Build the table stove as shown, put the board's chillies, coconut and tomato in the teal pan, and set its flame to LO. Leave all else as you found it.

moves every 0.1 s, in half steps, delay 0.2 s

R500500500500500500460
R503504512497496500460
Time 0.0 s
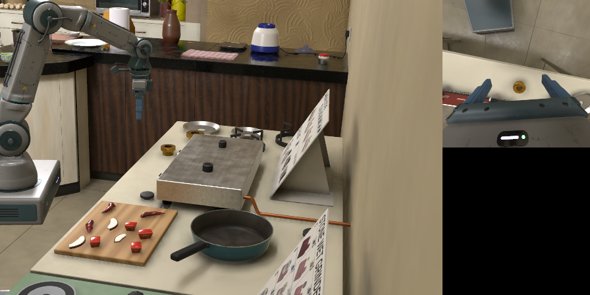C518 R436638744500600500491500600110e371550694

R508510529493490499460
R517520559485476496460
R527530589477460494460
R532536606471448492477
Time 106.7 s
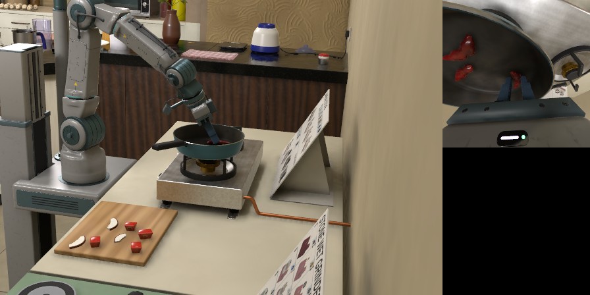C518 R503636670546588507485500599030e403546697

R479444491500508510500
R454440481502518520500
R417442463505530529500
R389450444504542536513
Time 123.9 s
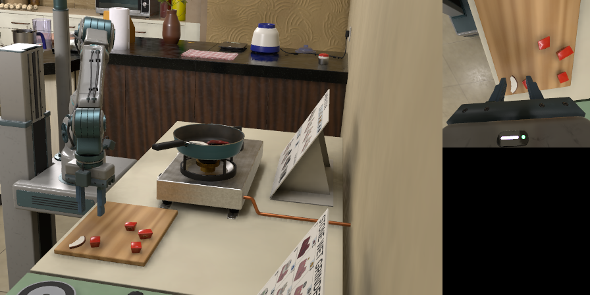C518 R425658578500600500595500469042e417558659

R483514474497506500500
R495504491
hold
hold
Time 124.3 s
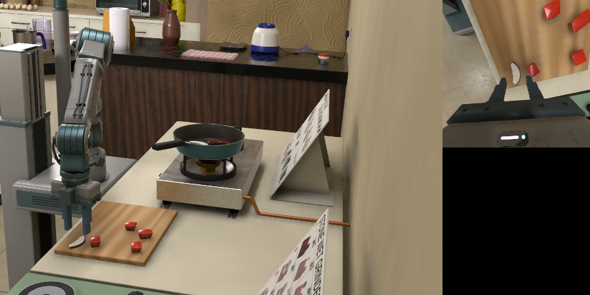C518 R420664570500600500593500462042e418564648

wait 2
R500518503500498500491
R501536506
R501544506500498500493
R500536503500498500500
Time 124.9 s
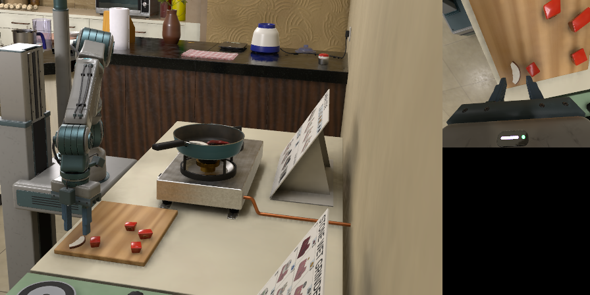C518 R420665570500600499593500463036e418565648

R500522500
hold
hold
R500498500500500500491
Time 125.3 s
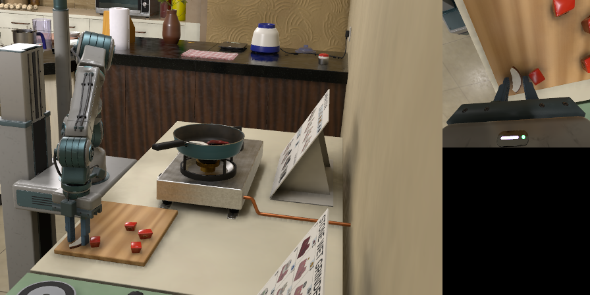C518 R420672570500600500593500464029e419567645

hold
R500500500500500500491
hold
R500500500500500500491
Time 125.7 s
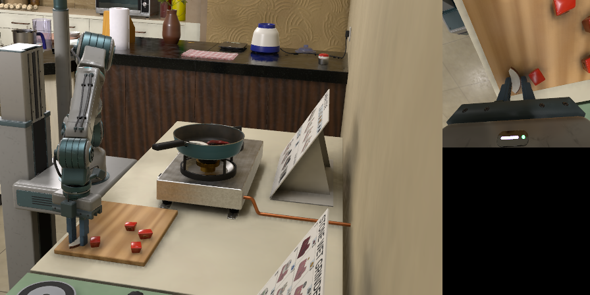C518 R420672570500600500593500464021e419567645

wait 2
R499482502
R505462504
R527440508500492500500
R555432517500484500500
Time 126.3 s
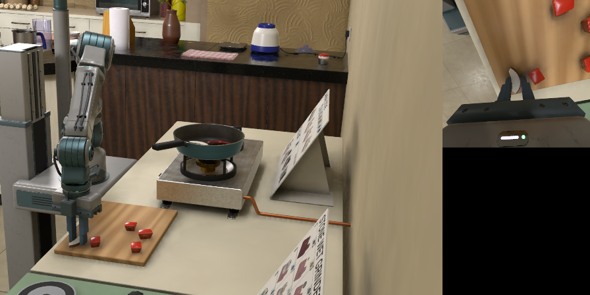C518 R420669571500600500593500464020e419566647

R583426530500476500500
R600424540500472500500
R609426549502466501500
R608430557502464501500
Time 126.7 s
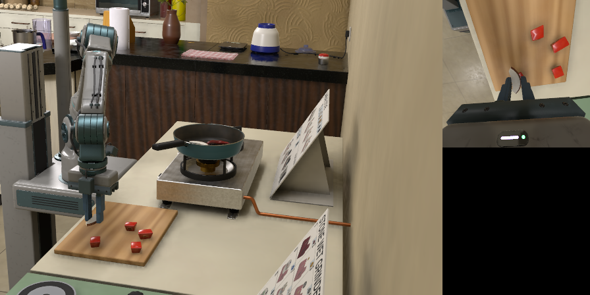C518 R432656575500600499597500475020e420562653

R608434564501460498500
R605434567501460498500
R604438571500458500500
R603440576500456500500
